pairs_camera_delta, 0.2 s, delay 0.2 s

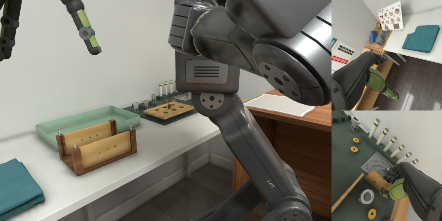R 207 -138 1553, 3 95 30, -78 -17 61, 25, tips 15 27 124, 21 67 126, 4 67 125, -13 67 122, -28 68 109. L -156 -83 323, 4 95 31, 99 -7 10, 96, tips 15 12 123, 21 -106 124, 4 -106 125, -13 -107 122, -28 -104 102. Base. Camera 1192, -3 -95 -31

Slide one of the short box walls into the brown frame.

R: position x=+0 y=+0 z=+0 grip=-12 thumb thumb_x=+0 thumb_y=+6 thumb_z=+0 index index_x=+0 index_y=-8 index_z=-1 middle middle_x=+0 middle_y=-6 middle_z=+0 ring ring_x=+0 ring_y=-7 ring_z=+0 little little_x=+0 little_y=-7 little_z=+0 | L: position x=+0 y=+0 z=+0 | base forward=+0 left=+0 turn_left=+0.0
